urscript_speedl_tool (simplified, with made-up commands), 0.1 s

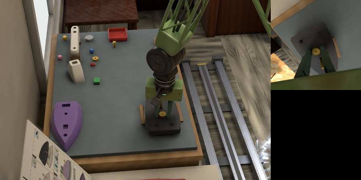R 84 1006 1044, -1 100 0, -99 -1 11, 28. Base. Camera 1054, 0 65 76, 100 0 0

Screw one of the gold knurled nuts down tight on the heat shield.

speedl(in_tool([0.000, 0.000, 0.000, -0.02, 0.00, -1.51]), a=5)
rq_move(186)
set_base([0.000, 0.000, 0.00])
